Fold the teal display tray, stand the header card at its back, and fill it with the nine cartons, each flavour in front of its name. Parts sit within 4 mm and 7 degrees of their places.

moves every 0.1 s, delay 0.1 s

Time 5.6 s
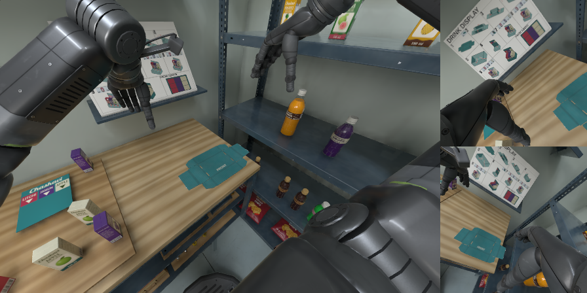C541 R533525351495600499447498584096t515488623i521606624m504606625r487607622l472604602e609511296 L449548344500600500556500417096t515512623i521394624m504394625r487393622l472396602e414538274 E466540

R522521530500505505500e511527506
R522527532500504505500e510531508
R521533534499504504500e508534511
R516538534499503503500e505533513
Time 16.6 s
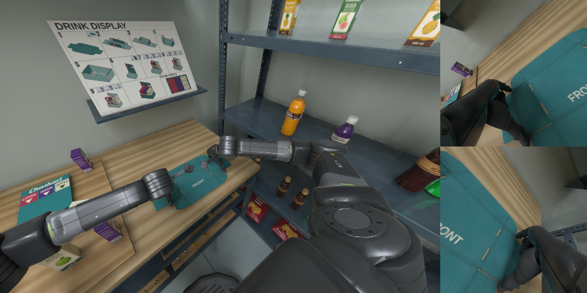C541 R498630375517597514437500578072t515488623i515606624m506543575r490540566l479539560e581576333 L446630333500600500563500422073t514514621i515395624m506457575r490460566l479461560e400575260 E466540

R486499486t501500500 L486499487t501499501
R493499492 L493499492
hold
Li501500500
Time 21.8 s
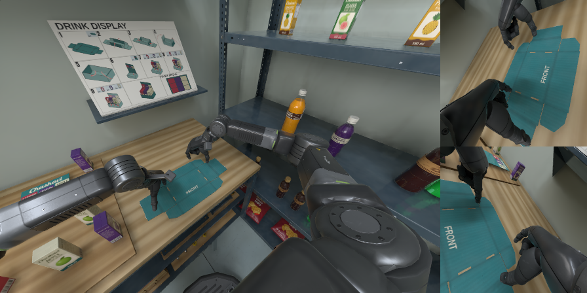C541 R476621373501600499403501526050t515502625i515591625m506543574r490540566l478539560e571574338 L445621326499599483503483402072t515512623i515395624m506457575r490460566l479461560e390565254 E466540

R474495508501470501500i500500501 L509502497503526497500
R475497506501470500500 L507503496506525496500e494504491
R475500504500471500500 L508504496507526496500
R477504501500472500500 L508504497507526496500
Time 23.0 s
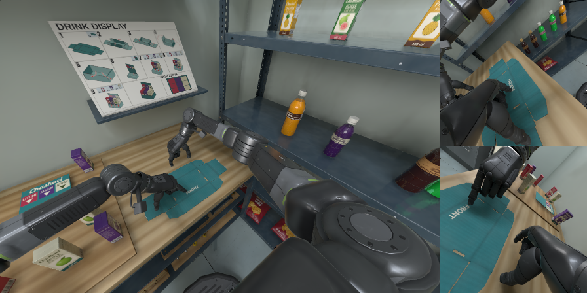C541 R453627375500600500422500438051t515502625i515591626m506543574r490540567l478539560e525574340 L455629325500600500422500438072t516512623i515394624m506457575r490460566l479461560e389573249 E466540

L500510499
L499507498
L499507498t499499501
hold
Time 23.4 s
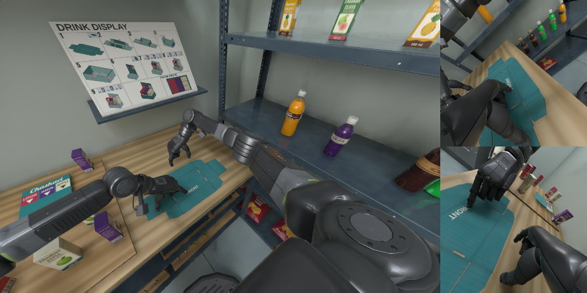C541 R453627376500600500422500438051t515502625i515591626m506543574r490540567l478539560e525574341 L455631326500600500422500438073t515513622i515394624m506457575r490460566l479461560e390575250 E466540

hold
Lt500498501
Lt499497501
hold
R500499501
hold
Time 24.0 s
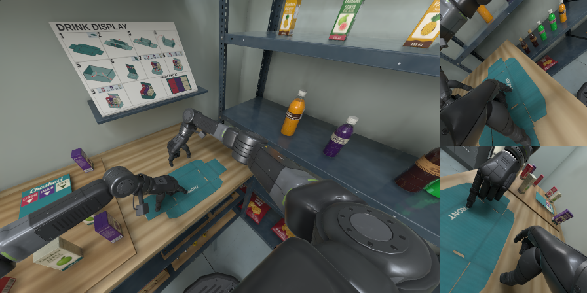C541 R453627376500600500422500438051t515502625i515591626m506543574r490540567l478539560e524574341 L455631326500600500422500438073t515513623i515395624m506457575r490460566l479461560e390575250 E466540

Lt499497501
hold
Lt499496501
Li500499500
R502503498500499499500
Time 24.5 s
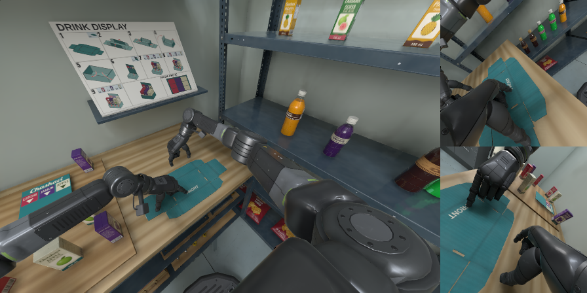C541 R453627376500600500422500438051t515502625i515591626m506543574r490540567l478539560e524574340 L455631326500600500422500438073t515513623i515395624m506457575r490460566l479461560e390575250 E466540

R504509494499498499500
R505512492499498500500
R505510493
R505506494 Lt499495501
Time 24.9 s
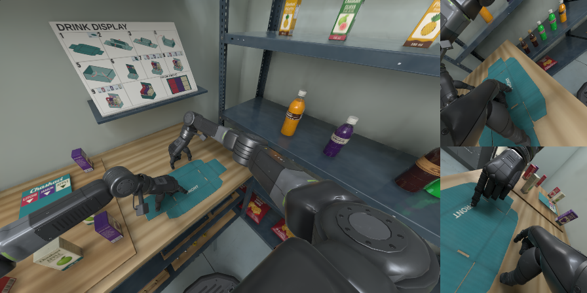C541 R454630374500600499423499436051t515501625i515592626m506543574r490540567l478539560e525576340 L455631326500600500422500438073t515513623i515395624m506457575r490460566l479461560e390575250 E466540

R507506492t501505500i500496500r500500499l501500499
R508504492t502513501i501489501m500500497r500500497l501500497
R506501495t503520500i502481500
R504498497t503515500i502485500m500500497r500500497l501500497e506497503
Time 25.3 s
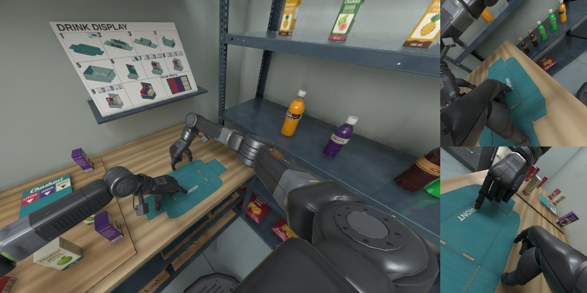C541 R456630372499600500423500436047t513505625i514589626m506543573r490540565l479539558e530578341 L455631326500600500422500438073t515513622i516394624m506457575r490460566l479461560e390575250 E466540

R503496497500499499500t502500500i502499500m500500497r500500497l501500497 Lt499494501
R504492496t501488500i501510500m500500497r500500497 Li498499500
R504487495t500487500r500501498l500501499 Lt500495501
R505484492m500500501r500501500l500501501
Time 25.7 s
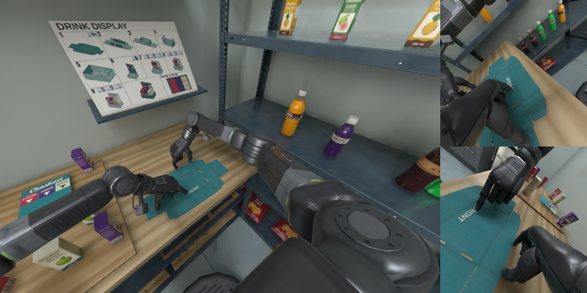C541 R457628371500600501423501436041t515508625i514583626m506543569r490540561l479539555e533576341 L455630326500600500422500438073t515512622i517393623m506457575r490460566l479461560e390575250 E466540

R505484491t500496499i502507499m500500506r500499503l500500503 Li497501500
R506485493t500498500l500500502
R506486493i500502500r500499503l500500502 Li498502501
R507488492l500500502 Li498503501
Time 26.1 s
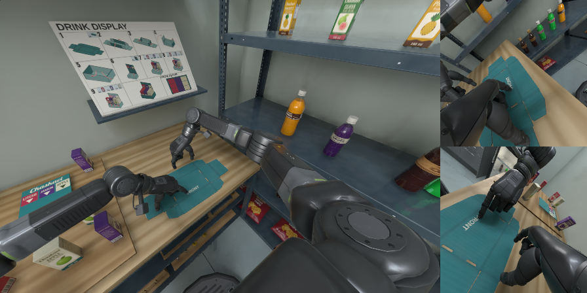C541 R459622368500600500423500436051t515502624i515592625m506543574r490539564l479540557e537575343 L455630326500600500422499438072t514512623i515392623m506457575r490460566l479461560e390575251 E466540

R508491490 Lt501496501
R510494488r500501501 Li498503501
R511496486
R512498485 Li498503501
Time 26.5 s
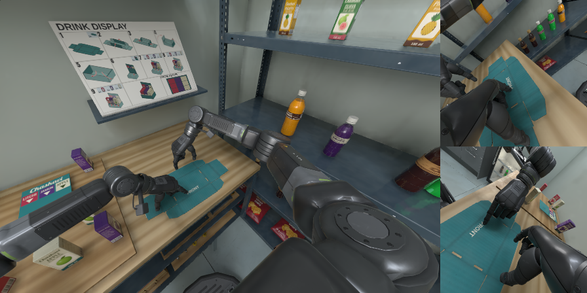C541 R463618364500600500424500436051t515502625i515592626m506543575r490540565l479540559e543575343 L455630326500600500421500438072t514512623i515393623m506457575r490460566l479461560e390575250 E466540

R512501485 L498507499
R511505486 Lt501496501i498503501
R509508489
R508510490
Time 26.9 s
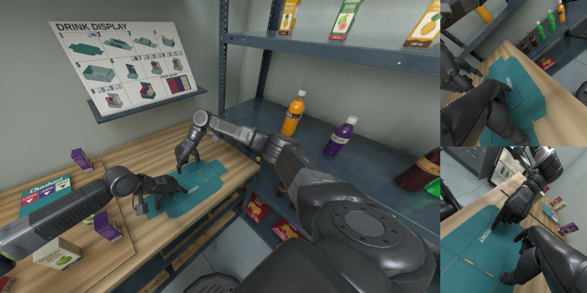C541 R468619358500600500424500436051t515502625i515592626m506543575r490540566l479540559e551577342 L455630326500600500421500438072t515512623i515394623m506457575r490460566l479461560e390575250 E466540

R507510491 Li498504501
R505509493 Lt501496501
hold
Lt502496501
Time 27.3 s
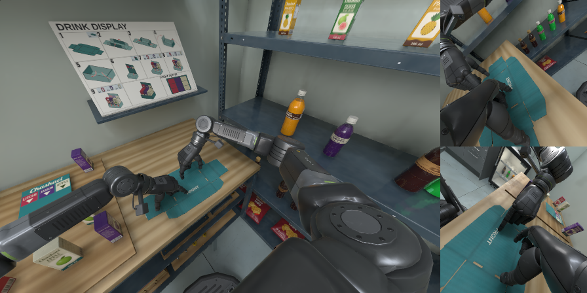C541 R470623355500600500423500436051t515502625i515592626m506543575r490540566l479540559e555579341 L455630326500600500421500438072t515512622i515394623m506457575r490460566l479461560e390575250 E466540

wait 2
R500499499
R498496502
R493491507 Li499504501
R489488512e485491505
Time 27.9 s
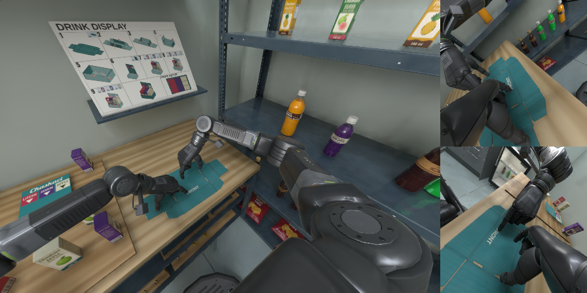C541 R470623356500600500424500436051t515502625i515592626m506543575r490540566l479540559e555579341 L455630326500600500421500438072t515512623i515394623m506457575r490460566l479461560e390575250 E466540

R486489515
R486489515 Li499505501
R487485514
R495481505
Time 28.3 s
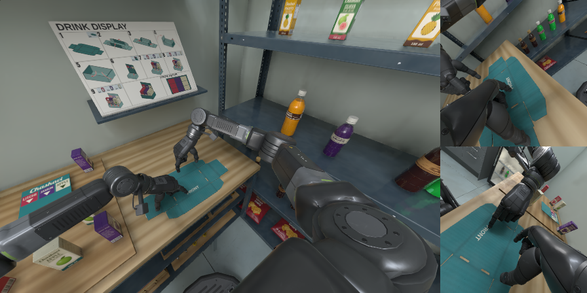C541 R465618362500600500424500436051t515502625i515592626m506543575r490540566l479540559e548576343 L455630326500600500421500438072t515512623i515394623m506457575r490460566l479461560e390575250 E466540

R509481488 Li498506502
R523488472 L498502498i498508502
R532500462 L499493498i498509503e497494499
R535508457 L495489503i499510502e497492500
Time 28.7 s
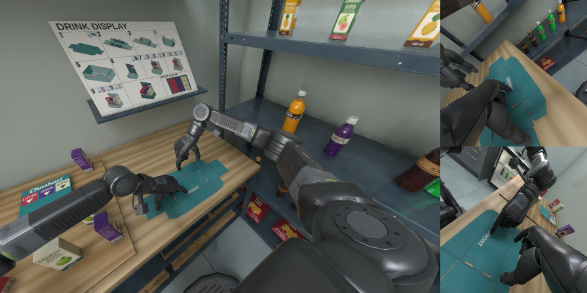C541 R470612356500600500424500436051t515502625i515592626m506543575r490540566l479540559e552574343 L455630326500600500421500438070t516511623i514396624m506457575r490460566l479461560e390575250 E466540

R536510455 L490491511500498500500t500499500e501494504
R535510457 L485495517500498500500t499503500i501495499e504498506
R532511460 L484498519500498500500i501491498e506500507
R527515466 L487502515i501492499e505502505
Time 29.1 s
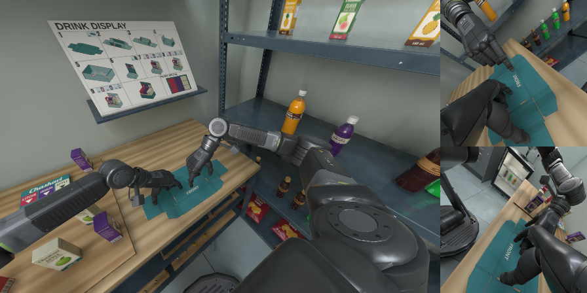C541 R484617338500600501423500436051t515502625i515592626m506543575r490540566l479540559e572575337 L451627331500600499423500436068t516511623i514400625m506457575r490460566l479461560e390572251 E466540

R519519475 L494509507i501497499e504505503
R512519484 L498512501501499500500e502506500
R506516491 L499511499
R502510496 L499508498
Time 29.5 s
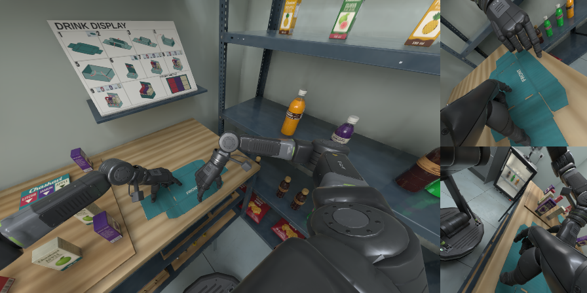C541 R491623330500600500423500436051t515502625i515592626m506543575r490540566l479540559e583575332 L448630334500600500424500436072t515513623i515395624m506457575r490460566l479461560e392574253 E466540

hold
hold
hold
hold
Li500498500
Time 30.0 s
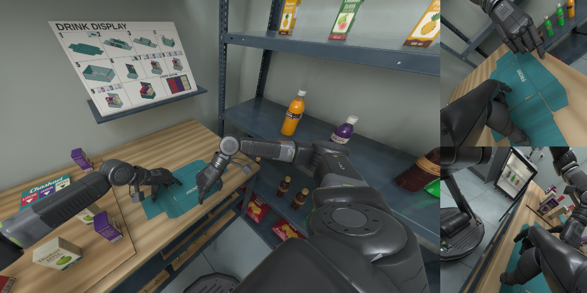C541 R492626329500600500424500436051t515502625i515592626m506543575r490540566l479540559e583576332 L448630335500600501424501435073t515513623i515395624m506457575r490460566l479461560e392574253 E466540

Lt500498501
hold
R498500500 Li500498499
Lt500497501
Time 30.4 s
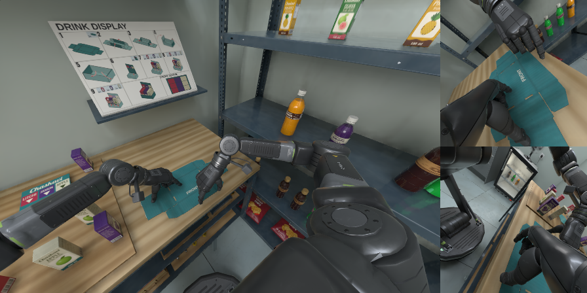C541 R492626329500600500424500436051t515502625i515592626m506543575r490540566l479540559e583576332 L448630335500600501424500435072t515513623i515396624m506457575r490460566l479461560e391574253 E466540

R499499500 Li500497499
hold
R498499501 L499506498i500496498
R492500508 L499496498
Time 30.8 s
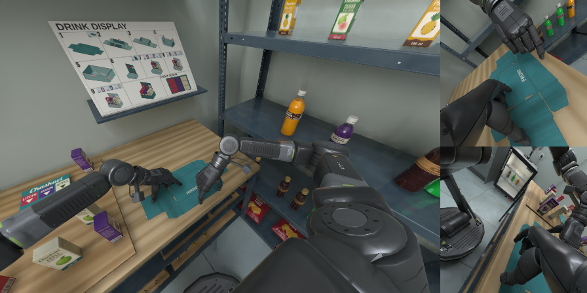C541 R492626329500600500424500436051t515502625i515592626m506543575r490540566l479540559e583576332 L448630335500600501424501435072t515513623i515395624m506457575r490460566l479461560e392574253 E466540

R486500516e486502507 L500486498t501497501
R481499522e479502510 L505486493
R479499524500501500500 L511492486500501500500t500501500i500498499
R478499525 L514499480t500502499
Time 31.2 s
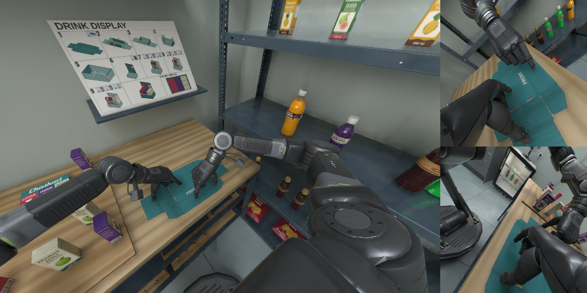C541 R486626336500600499423500436051t515502625i515592626m506543575r490540566l479540559e578577334 L450627332500600500424500435069t515510624i515396624m506457575r490460566l479461560e391572252 E466540

R478499526 L515499480500501500500i500498499
R478498526 L515500481500501499500
R478499526 L514501483
R478499526 L509507489500501500500
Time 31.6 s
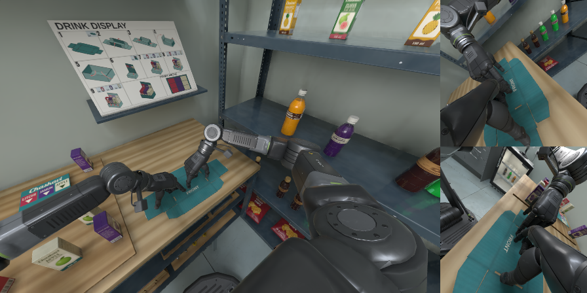C541 R478626346500600499423500436051t515502625i515592626m506543575r490540566l479540559e566579338 L455626326500600500423500436070t515512623i515398625m506457575r490460566l479461560e389572250 E466540

R478500526501501500500 L504512495
R478499526 L500513499
R478499525 L500510499e501502500
R477499526 L499509498i500495498
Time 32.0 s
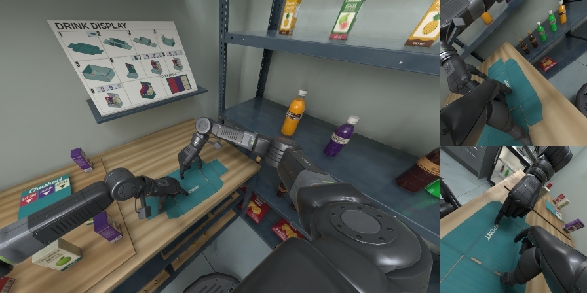C541 R468627359500600499422500437051t515502625i515592626m506543575r490540566l479540559e553580340 L458630324501600501422501437070t516513622i515399625m506457575r490460566l479461560e389575249 E466540

R478500526 Li500494498
R479500525500501500500 Li501493498
R481499523 L499508498i501493498
R485499518 Lt500498501i501493498
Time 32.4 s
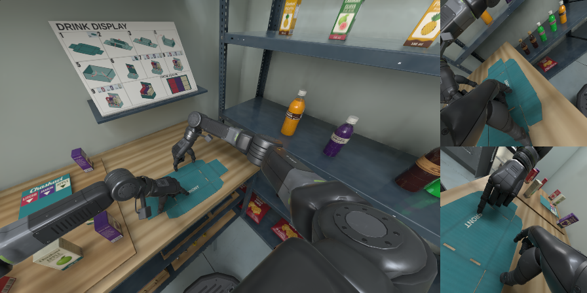C541 R459627370500600499422499437051t515502625i515592626m506543575r490540566l479540559e538578342 L458630324501600501422501437071t515513622i515397625m506457575r490460566l479461560e389574250 E466540

R491499512 Li500493497
R496499506
Lt499497500
Lt499498500
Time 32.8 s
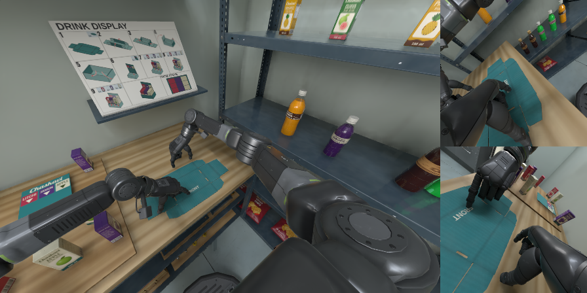C541 R456627374500600499422500437051t515502625i515592626m506543575r490540566l479540559e528575341 L458631324500600500422500437075t515514622i515392622m506457575r490460566l479461560e390574250 E466540

hold
Lt499500500i501499500
Lt499502499i501500500
hold
R501499499 Li501501501
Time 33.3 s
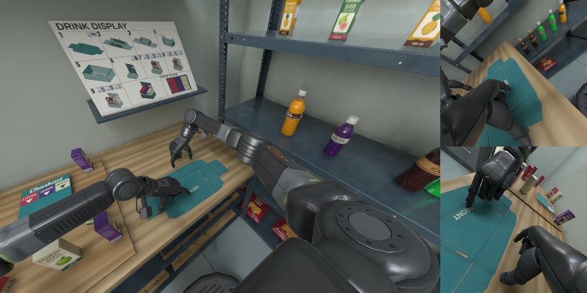C541 R456627374500600499422500437051t515502625i515592626m506543575r490540566l479540559e528575341 L458631324500600500422500437075t515514621i515392622m506457575r490460566l479461560e390574250 E466540

hold
Lt499502499i501502500
Li501503500
hold
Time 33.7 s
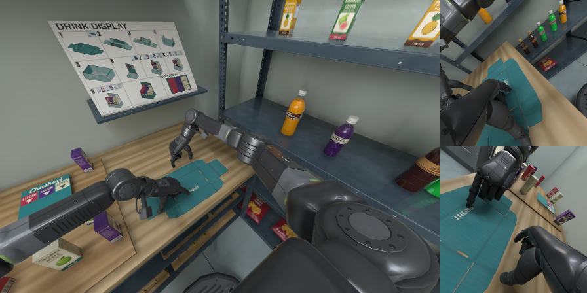C541 R456627374500600499422500437051t515502625i515592626m506543575r490540566l479540559e528575341 L458631324501600501422501437075t515515621i515393623m506457575r490460566l479461560e390574250 E466540

Li501505502
Li501508503
Li501511504
Li501511504
Li501513504
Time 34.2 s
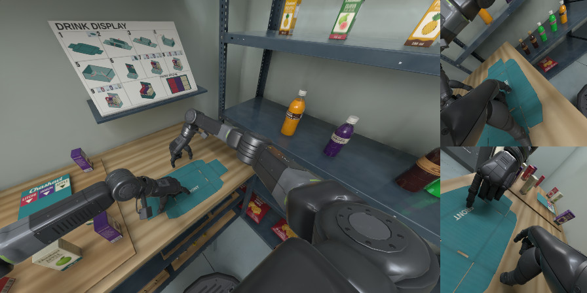C541 R456627374500600499422500437051t515502625i515592626m506543575r490540566l479540559e528575341 L458631324501600501422501437075t515516620i515394623m506457575r490460566l479461560e389574250 E466540

Lt499501500i501514504
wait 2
Lt499499500
R500501498
R500506498
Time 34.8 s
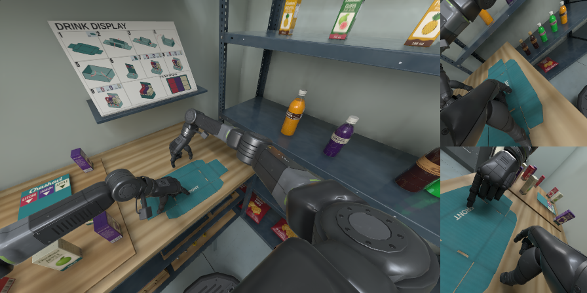C541 R456627374500600499422500437051t515502625i515592626m506543575r490540566l479540559e528575341 L458630324502600502422502437075t515517620i515397624m506457575r490460566l479461560e389574250 E466540

R500510497501500500500 Lt499500500
R501510496
R503507495e508502501
R506506492t500503500i500497500m500500499e512503501 Li502512503
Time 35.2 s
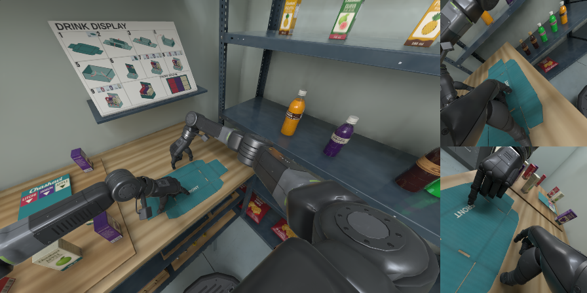C541 R456630374500600500422500437051t515502625i515592626m506543575r490540566l479540559e529577340 L458630324502600502422502437075t515516620i515397624m506457575r490460566l479461560e389574250 E466540

R507505491t502510501i501490501m500500497r500500498l500500499e513505500
R505502493t503517500i502483500r500500497l500500497e510504499
R503499495m500500497l501500497e505501501
R503497496t502505500i502494500m500500497r500500497e505499501
